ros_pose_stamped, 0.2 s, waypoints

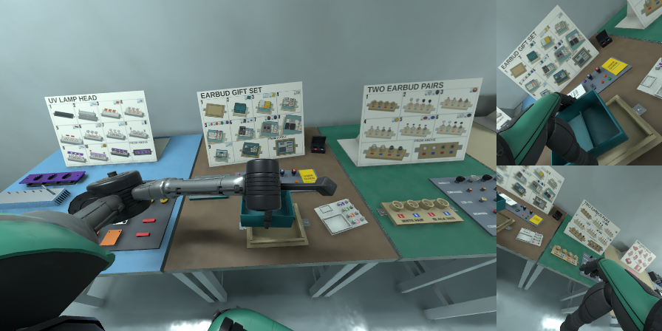R 302 -422 283, 0 0 -100, 98 21 0, 96, tips 15 -12 123, 21 106 124, 4 106 125, -13 107 122, -28 104 102. L 395 100 103, -1 0 -100, -94 -33 1, 96, tips 14 14 122, 22 -109 123, 4 -100 126, -12 -100 122, -28 -106 100. Base. Camera 145 33 483, 67 30 -68, 36 -93 -5
right_pose: {position: {x: 0.3022, y: -0.4218, z: 0.2833}, orientation: {x: 0.627, y: 0.779, z: 0.000, w: 0.001}}
right_gripper: {position: 0.0960}
right_thumb: {thumb_x: 0.0151, thumb_y: -0.0121, thumb_z: 0.1231}
right_index: {index_x: 0.0211, index_y: 0.1057, index_z: 0.1242}
right_middle: {middle_x: 0.0040, middle_y: 0.1064, middle_z: 0.1253}
right_ring: {ring_x: -0.0125, ring_y: 0.1068, ring_z: 0.1216}
right_little: {little_x: -0.0281, little_y: 0.1044, little_z: 0.1022}
left_pose: {position: {x: 0.3949, y: 0.1004, z: 0.1034}, orientation: {x: 0.816, y: -0.577, z: -0.005, w: 0.001}}
left_gripper: {position: 0.0960}
left_thumb: {thumb_x: 0.0141, thumb_y: 0.0142, thumb_z: 0.1219}
left_index: {index_x: 0.0220, index_y: -0.1093, index_z: 0.1229}
left_middle: {middle_x: 0.0040, middle_y: -0.1005, middle_z: 0.1263}
left_ring: {ring_x: -0.0123, ring_y: -0.1003, ring_z: 0.1222}
left_little: {little_x: -0.0279, little_y: -0.1061, little_z: 0.1004}
base: {forward: 0.0000, left: 0.0000, turn_left: 0.000}

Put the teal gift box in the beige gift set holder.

right_pose: {position: {x: 0.3018, y: -0.4221, z: 0.2835}, orientation: {x: 0.627, y: 0.779, z: 0.000, w: 0.001}}
right_thumb: {thumb_x: 0.0149, thumb_y: -0.0120, thumb_z: 0.1231}
right_index: {index_x: 0.0211, index_y: 0.1056, index_z: 0.1243}
right_middle: {middle_x: 0.0039, middle_y: 0.1063, middle_z: 0.1253}
right_ring: {ring_x: -0.0126, ring_y: 0.1067, ring_z: 0.1216}
right_little: {little_x: -0.0282, little_y: 0.1043, little_z: 0.1022}
left_pose: {position: {x: 0.3922, y: 0.0755, z: 0.0885}, orientation: {x: 0.828, y: -0.560, z: -0.008, w: 0.005}}
left_gripper: {position: 0.0891}
left_thumb: {thumb_x: 0.0143, thumb_y: -0.0012, thumb_z: 0.1257}
left_index: {index_x: 0.0209, index_y: -0.0984, index_z: 0.1263}
left_middle: {middle_x: 0.0047, middle_y: -0.0971, middle_z: 0.1261}
left_ring: {ring_x: -0.0122, ring_y: -0.0975, ring_z: 0.1229}
left_little: {little_x: -0.0278, little_y: -0.1064, little_z: 0.1004}
base: {forward: 0.0001, left: 0.0003, turn_left: 0.000}
